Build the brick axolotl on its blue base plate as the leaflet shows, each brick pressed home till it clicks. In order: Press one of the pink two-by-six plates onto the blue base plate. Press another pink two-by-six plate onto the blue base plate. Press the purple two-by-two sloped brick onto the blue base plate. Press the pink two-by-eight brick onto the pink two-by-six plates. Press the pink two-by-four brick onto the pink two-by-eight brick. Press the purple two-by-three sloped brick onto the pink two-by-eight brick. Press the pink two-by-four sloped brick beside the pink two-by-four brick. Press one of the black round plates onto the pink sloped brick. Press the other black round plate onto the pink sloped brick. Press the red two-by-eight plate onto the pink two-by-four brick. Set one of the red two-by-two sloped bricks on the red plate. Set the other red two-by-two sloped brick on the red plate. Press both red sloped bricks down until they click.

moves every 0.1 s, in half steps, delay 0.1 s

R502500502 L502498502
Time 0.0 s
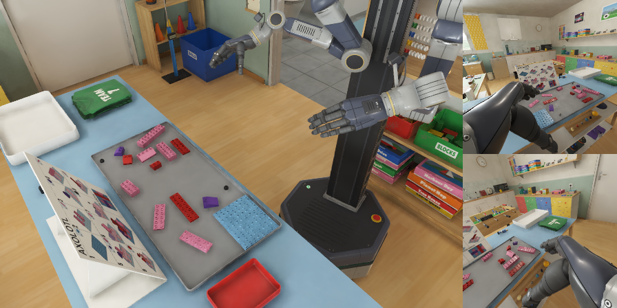C542 R489655539462569438412494547096t515488623i521606624m504606625r487607622l472604602e602645535 L558640436449575541583532545096t515512623i521394624m504394625r487393622l472396602e638659477

Lm500502500
Li498500500m500519499r500511501l500502501
Li496500500m500544485r500542494l502524507
Li495500500m502556462r502564467l506554496
Li496500500m502543456r503553448l507562468
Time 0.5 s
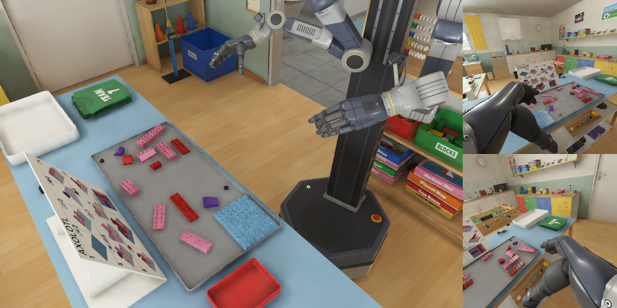C542 R489655539462569439412494547096t515488623i521606624m504606625r487607622l472604602e603645535 L558640436449575541583532545081t515512623i518394624m504437611r488435615l474421609e638659477

Lm502519467r502525453l504540454
Lr501504475
L500500502m500501493l500500485
Lm500500496r500500498l501500497
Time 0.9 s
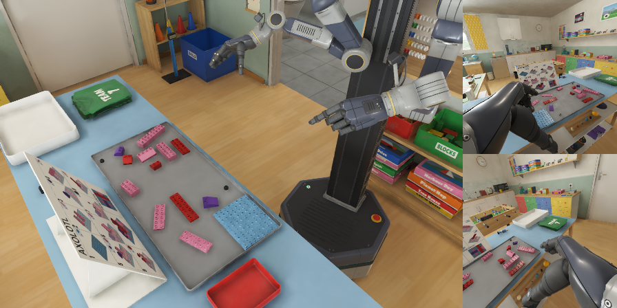C542 R489655539462569439412494547096t515488623i521606624m504606625r487607622l472604602e603645535 L558640436449575541583532545072t515512623i515395624m506456578r490460569l478461564e638659477

R500498502m500498500 Lr500500498l501500496
Ri498500500m500481499r500489501l500498501 Ll500499497
Ri496500500m500456485r500458494l502476507 Ll501500498
Ri495500500m502444462r502436467l506446496 Ll500500499
Ri496500500m502457456r503447447l507438468
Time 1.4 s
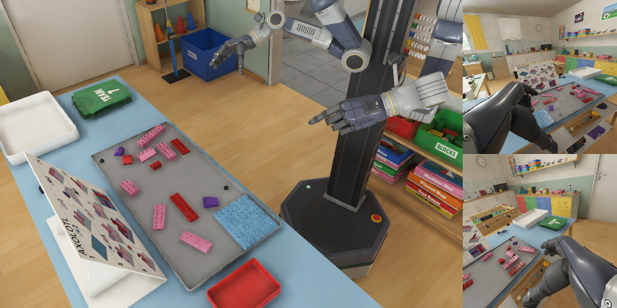C542 R489655539462569439412494547093t515488623i519606624m504586623r487592623l472599605e602645535 L558640436449575541583532545072t515512623i515395624m506456575r490460566l478461560e638659477

Rm502481467r502475452l504460454
Rm501495486
Rm500498493l501500485
Rm500500495r500500498l501500497
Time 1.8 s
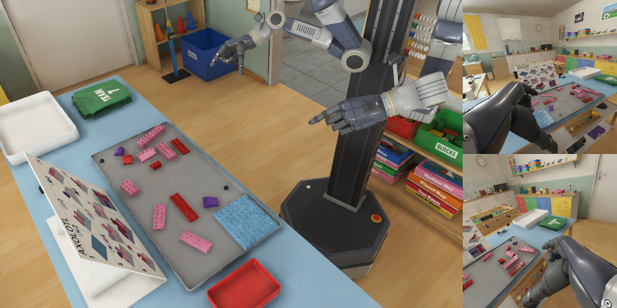C542 R489655539462569439412494547072t515488623i515605624m506544578r490540568l478539564e602645535 L558640436449575541583532545072t515512623i515395624m506456575r490460566l478461560e638659477

Rl501500498 L502498502
L498492498500500502500
Rl500500498 L493482495501500506500
Rl500500498 L489470489501500508500
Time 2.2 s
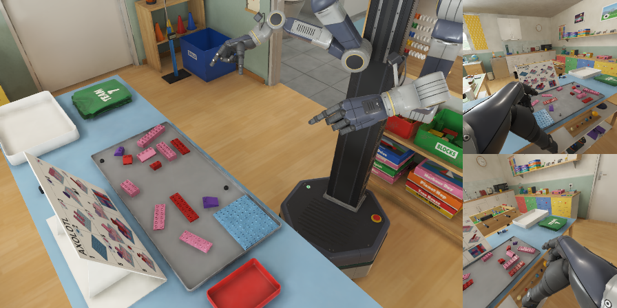C542 R489655539462569439412494547072t515488623i515605624m506544574r490540567l479539562e602645535 L558640436448575541583532545072t515512623i515395624m506456575r490460566l478461560e638659476

L484460484501500510500e490496467
L484452480501500512500e493494456
L485446475501500514500e495490450
L487440471501502514500e496486442
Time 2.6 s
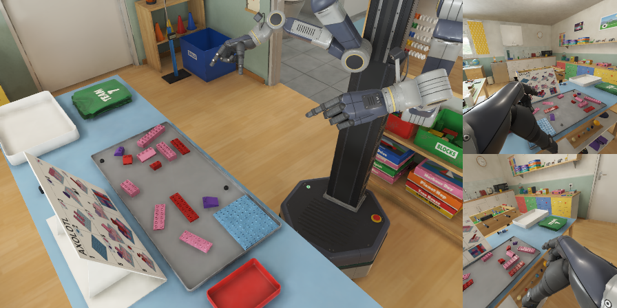C542 R489655539462569439412494547072t515488623i515605624m506544574r490540567l478539560e602645535 L554630431442570542580539546072t515512623i515395624m506456575r490460566l478461560e635657466

L490438467501502512500e501482434
L496440462501500508500e510478426
R502500502 L504444459501500506500e522472423
L511452457502500502500e536466422
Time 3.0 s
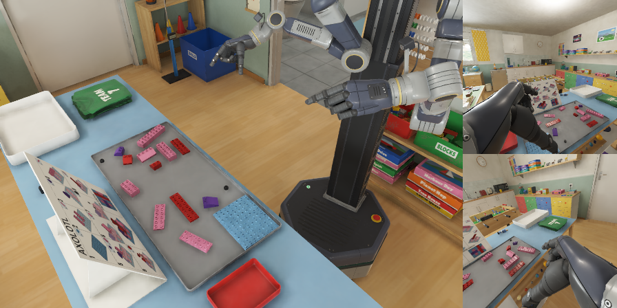C542 R489655539462569439412494547072t515488623i515605624m506544574r490540567l478539560e602645535 L552618424438566543578544545072t515512623i515395624m506456575r490460566l478461560e636653455

L519464454504498496500e550460422
L527476449505494491500e563454429
L534488446507490487500e574448438
L544500443510488483500e581444447
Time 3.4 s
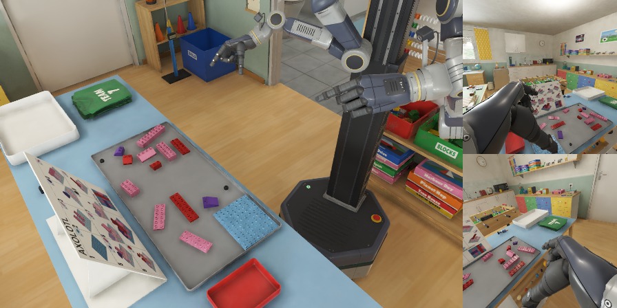C542 R489654539462569439412494547072t515488623i515605624m506544574r490540567l478539560e602645535 L556610412439567543578539549072t515512623i515395624m506456575r490460566l478461560e651642434

L554512440512486481500e588442456
L564522439514482478500e591440470
L570530440518480478500e591438484
L576532442518478478500e586438495
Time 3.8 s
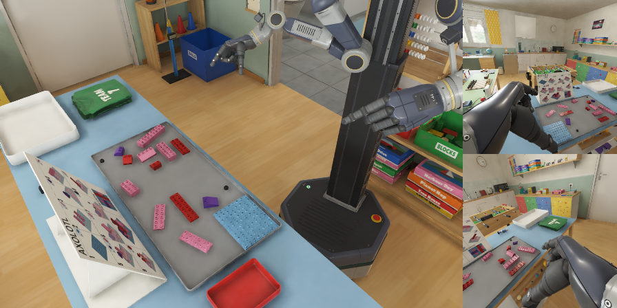C542 R489654539462569439412494547072t515488623i515605624m506544574r490540567l478539560e602645535 L569614398445571544576521561072t515512623i515395624m506456575r490460566l478461560e671628428

L579534447518476480500e579442502
L578532454516476482500e571448508
L574530462514476484500e560452514
L565526469513480487500e548460515
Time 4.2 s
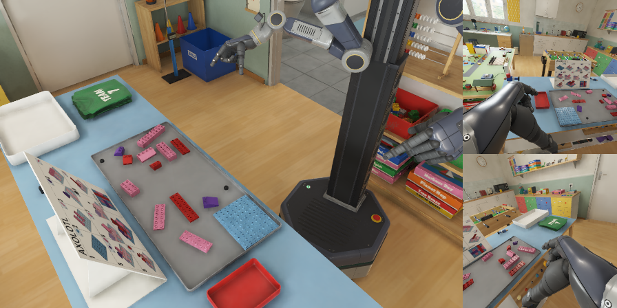C542 R489655539462569439412494547072t515488623i515605624m506544574r490540567l478539560e602645535 L585621388447572544567503574072t515512623i515395624m506456575r490460566l478461560e684620429

L554520478511484489500e536468512
L539514486507488491500e525478509
L521508494504492496500e515486504
L508502499
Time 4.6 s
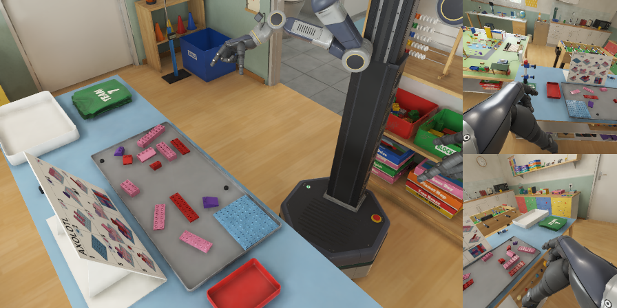C542 R490654539462569439412494547072t515488623i515605624m506544574r490540567l478539560e602645535 L597626381447573543556491583072t515512623i515395624m506456575r490460566l478461560e693612432

hold
hold
hold
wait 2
L499498506
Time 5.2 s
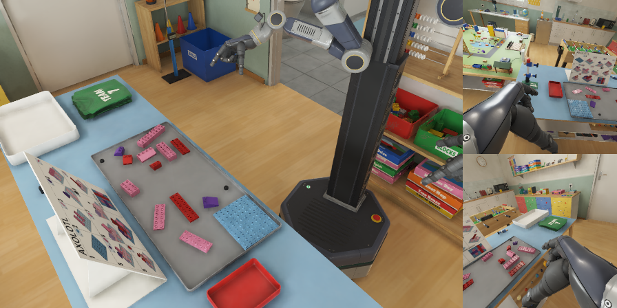C542 R489654539462569439412494547072t515488623i515605624m506544574r490540567l478539560e602645535 L598626381447573543555491583072t515512623i515395624m506456575r490460566l478461560e693612433

hold
hold
L500496504
hold
hold
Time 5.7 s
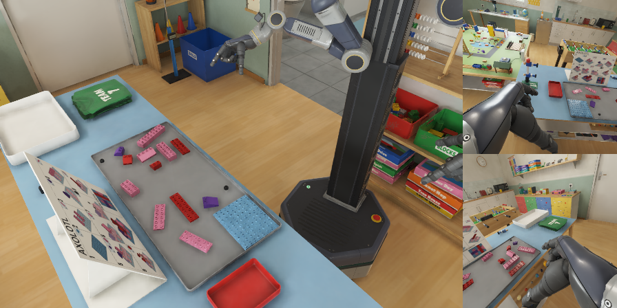C542 R489654539462569439412494547072t515488623i515605624m506544574r490540567l478539560e602645535 L598626381447573543555491583072t515512623i515395624m506456575r490460566l478461560e693612433

R498500502
R494496497496498502500
R487492487494496505500
R480488480491494507500
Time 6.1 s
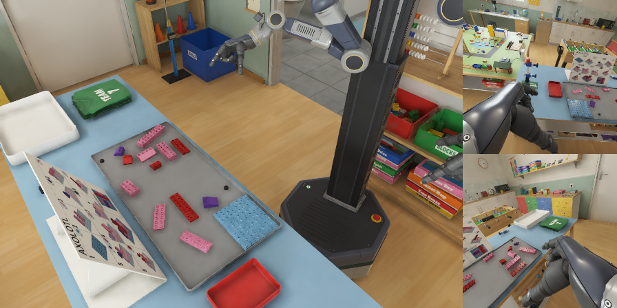C542 R488654537462568437412494546072t515488623i515605624m506544574r490540567l478539560e601646536 L598626382447573543555491583072t515512623i515395624m506456575r490460566l478461560e693612433

R473482473489492507500e474516501
R468474463485488510500e464520500
R463468456483486514500e458522506
R460462448481482514500e453526509
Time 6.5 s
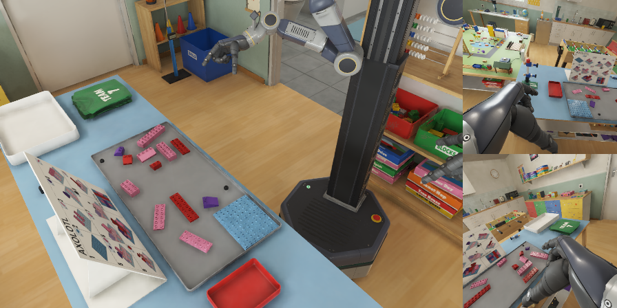C542 R481648528463557427408491539072t515488623i515605624m506544574r490540567l478539560e594650537 L598626381447573543555491583072t515512623i515395624m506456575r490460566l478461560e693612433

R458454442482480516500e445526512
R459448436482476516500e439526515
R462442430482474516500e431526517 L498500504
R468436427482470518500e425524518
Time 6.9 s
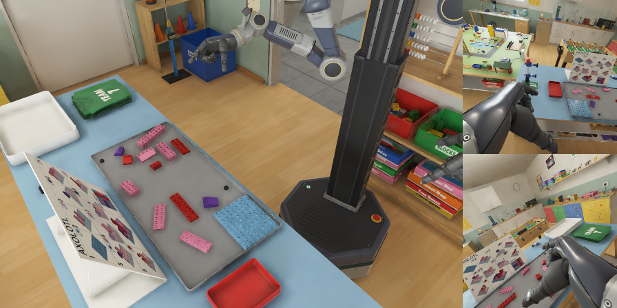C542 R474638515470544415405485526072t515488623i515605624m506544574r490540567l478539560e584654539 L598626382447573543555491583072t515512623i515395624m506456575r490460566l478461560e693612433

R474434422484466518500e420518521
R481432420486464518500e414512525
R490434421490462515500
R497438420494460515500
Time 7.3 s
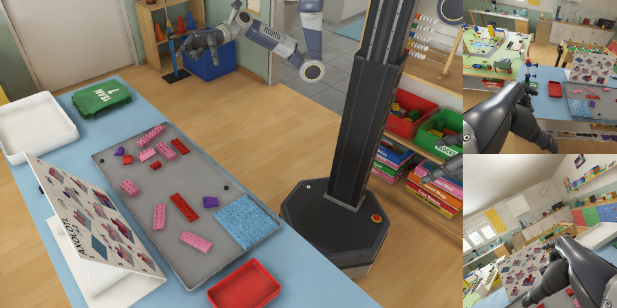C542 R469621494493531405404473499072t515488623i515605624m506544574r490540567l478539560e561659545 L598626382447573543555491583072t515512623i515395624m506456575r490460566l478461560e693612433

R506442421498460514500e405494534
R514452424503460512500e406486540
R519464434507462509500e408478540
R524472439511462507500e410470538
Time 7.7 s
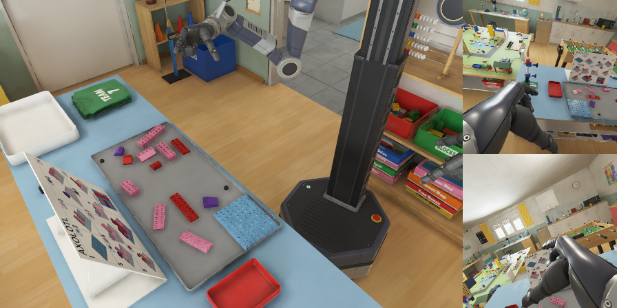C542 R472611479516532407410466473072t515488623i515605624m506544574r490540567l478539560e545657551 L598626382447573543555491583072t515512623i515395624m506456575r490460566l478461560e693612433

R524484445515464504500e410462540
R523496453519468504500e416454541
R520506464522470502500e422448539
R517514474524474499500e427444536
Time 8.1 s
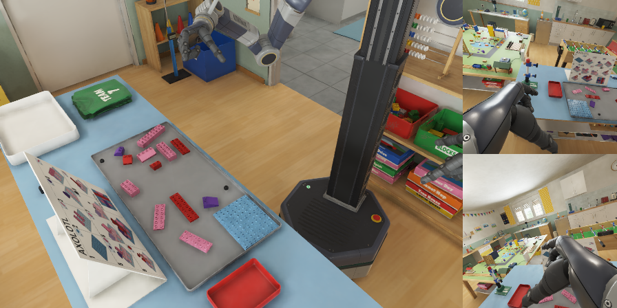C542 R478610466541546421424470443072t515488623i515605624m506544574r490540567l478539560e521646562 L598626382447573543555491583072t515512623i515395624m506456575r490460566l478461560e693612433

R514520482526478499500e433442535
R509526491526482499500e439438535
R504528498528486499500e447436532
R499528506528488497500e455436527
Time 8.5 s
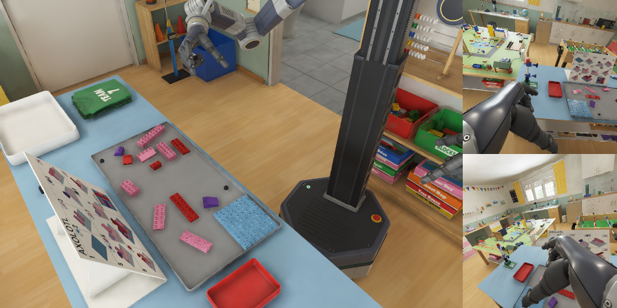C542 R481615464551559437432482429072t515488623i515605624m506544574r490540567l478539560e511636568 L598626382447573543555491583072t515512623i515395624m506456575r490460566l478461560e693612433

R495528511526492497500e462440524
R492526515522494498500e468444522
R492522517520496498500e474448519
R490520517520498498500e477452514
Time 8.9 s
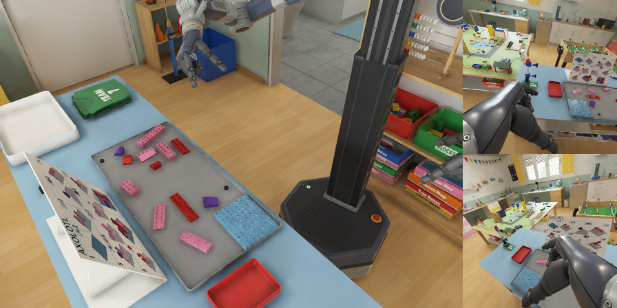C542 R479622467556569454437499423072t515488623i515605624m506544574r490540567l478539560e501620575 L598626382447573543555491583072t515512623i515395624m506456575r490460566l478461560e693612433

R490516517518500498500e483460512 L502498502
R492512515514500499500e487466509
R495508513510500499500e491474507
R497506508506500499500e494484503
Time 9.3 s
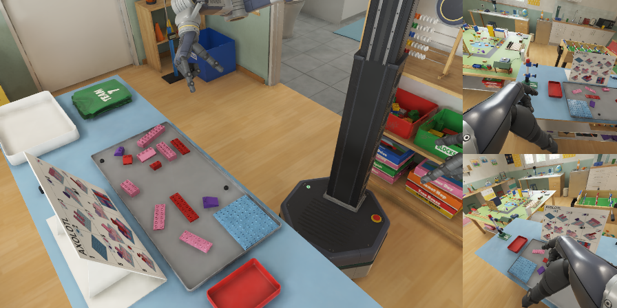C542 R477626470557573462437509423072t515488623i515605624m506544574r490540567l478539560e498613577 L598626382447573543555491583072t515512623i515395624m506456575r490460566l478461560e693612433

R499504506
hold
R500498502
hold
hold
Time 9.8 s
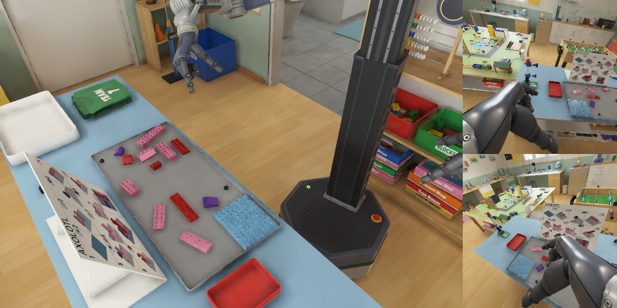C542 R477626471557573462437510423072t515488623i515605624m506544574r490540567l478539560e498612577 L598626382447573543555491583072t515512623i515395624m506456575r490460566l478461560e693612433

hold
hold
R504498504
hold
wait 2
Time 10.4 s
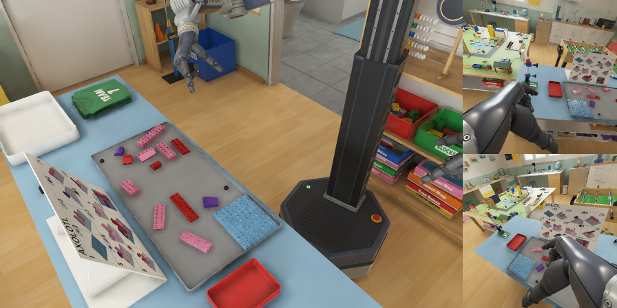C542 R477626471557573462437509423072t515488623i515605624m506544574r490540567l478539560e498612577 L598626382447573543555491583072t515512623i515395624m506456575r490460566l478461560e693612433

B502499499
B508497494
B518494487
B529490481
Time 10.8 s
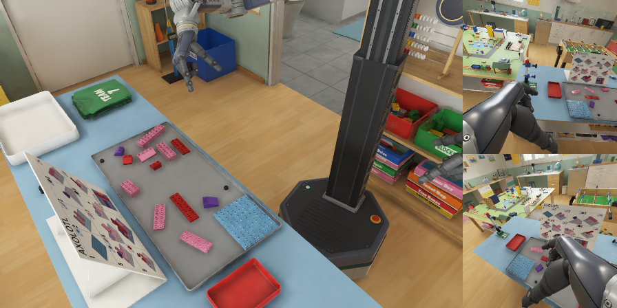C542 R474625472556573461435509424072t515488623i515605624m506544574r490540567l478539560e495612577 L593625380448573544557491582072t515512623i515395624m506456575r490460566l478461560e688612429

B538486475
L490502497502500498500 B545483470
B549481466
B551480465
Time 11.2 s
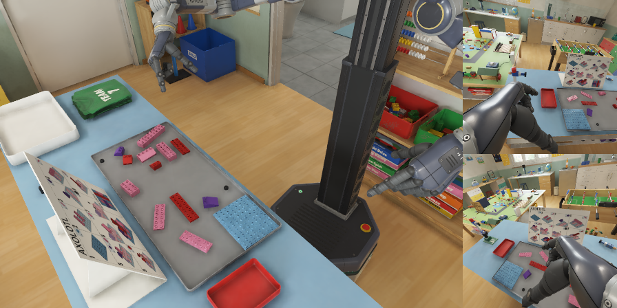C542 R454626472553573457430510429072t515488623i515605624m506544574r490540567l478539560e487612576 L566626372452573548562490578072t515512623i515395624m506456575r490460566l478461560e670612417

B551480465
B548481467
B543484470
B536487475
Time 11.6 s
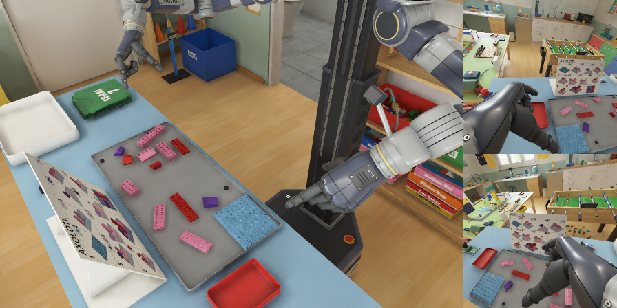C542 R428626478549573452423510437072t515488623i515605624m506544574r490540567l478539560e472612578 L529626366457573553570490570072t515512623i515395624m506456575r490460566l478461560e637612399

B528490481
B518493488
B507497495
hold
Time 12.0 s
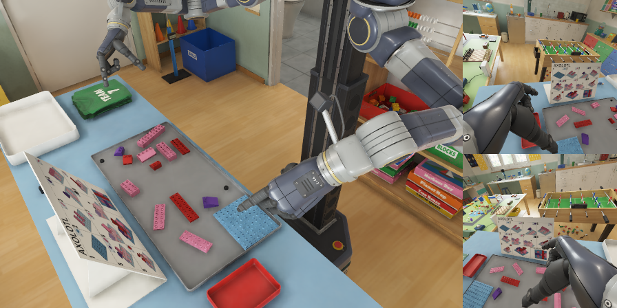C542 R416627481546573449420510441072t515488623i515605624m506544574r490540567l478539560e464612579 L511626365460573555574490567072t515512623i515395624m506456575r490460566l478461560e617612391

hold
hold
hold
hold
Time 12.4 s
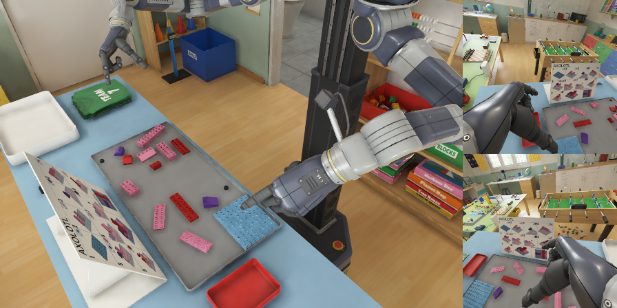C542 R418626481546573449420509441072t515488623i515605624m506544574r490540567l478539560e464612579 L513625365460573555574490567072t515512623i515395624m506456575r490460566l478461560e618612391

R498500500
hold
hold
hold
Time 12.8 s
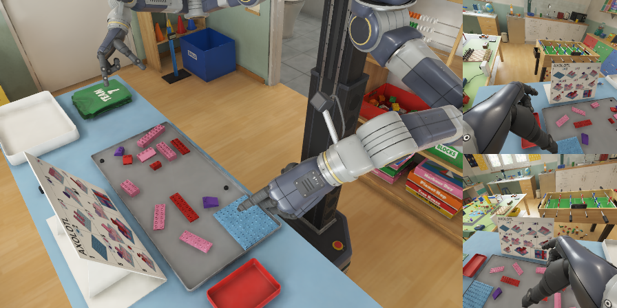C542 R417626481546573449420509441072t515488623i515605624m506544574r490540567l478539560e464612579 L512626365460573555574490567072t515512623i515395624m506456575r490460566l478461560e617612391

hold
R500506500 L500506500
R500516500e498516498 L500516500e498516498
R502526502e498528498 L500526502e498528498
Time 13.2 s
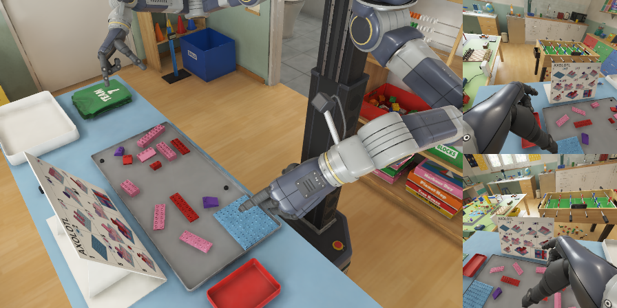C542 R417628481546573449420510441072t515488623i515605624m506544574r490540567l478539560e464614579 L512628365460573555574490567072t515512623i515395624m506456575r490460566l478461560e617613391

R502534502e498536498 L502534502e498536498
R502542502e500542498 L502542502e498542500
R502548502e500546498 L502548502e498546502
R502546502e500544498 L502546502e498544500
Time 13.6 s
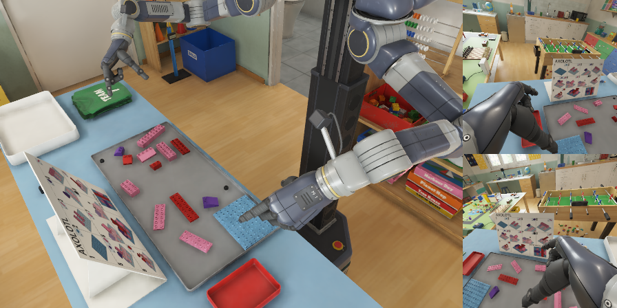C542 R417637481546573449420510441072t515488623i515605624m506544574r490540567l478539560e464623579 L512637365460573555574490567072t515512623i515395624m506456575r490460566l478461560e617622391

R502542502e498542498 L502542502e498542500
R502540502e498540498 L502538502e498540498
R502538502e498540498 L502538502e498540498
R502540502e498540498 L502540502e498540498
